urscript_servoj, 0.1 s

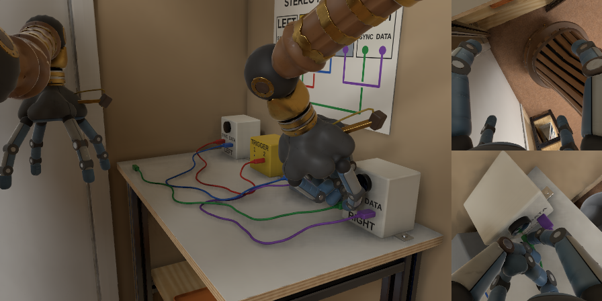R joints 46 79 -135 116 19 -71 -61, 619 -246 850, 54 -17 -82, -79 24 -57, 0, tips 0 19 150, 13 2 175, 0 -24 109, -14 2 176. L joints 89 -45 -45 137 -29 -109 36, 313 247 861, -7 -15 -99, 11 -98 14, 195, tips 0 110 179, 110 0 179, 0 -110 179, -110 0 179. Torso joints 464. Base. Camera 1 -575 1127, 68 69 -26, 71 -70 0
servoj([0.7972, 1.3718, -2.3524, 2.0282, 0.3377, -1.2336, -1.0658]) # right
rq_move(255) # right
set_thumb([0.000, 0.019, 0.150]) # right
set_index([0.013, 0.002, 0.175]) # right
set_middle([0.000, -0.024, 0.109]) # right
set_ring([-0.014, 0.002, 0.176]) # right
servoj([1.5581, -0.7910, -0.7791, 2.3907, -0.5110, -1.9045, 0.6347]) # left
rq_move(0) # left
set_thumb([0.000, 0.110, 0.179]) # left
set_index([0.110, 0.000, 0.179]) # left
set_middle([0.000, -0.110, 0.179]) # left
set_ring([-0.110, 0.000, 0.179]) # left
set_torso([0.464])
set_base([0.000, 0.000, 0.0000])

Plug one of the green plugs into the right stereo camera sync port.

servoj([0.7970, 1.3721, -2.3517, 2.0242, 0.3376, -1.2311, -1.0668]) # right
set_thumb([0.000, 0.023, 0.146]) # right
set_index([0.007, 0.000, 0.172]) # right
set_middle([0.000, -0.026, 0.113]) # right
set_ring([-0.007, 0.000, 0.172]) # right
set_base([0.000, 0.000, -0.0001])
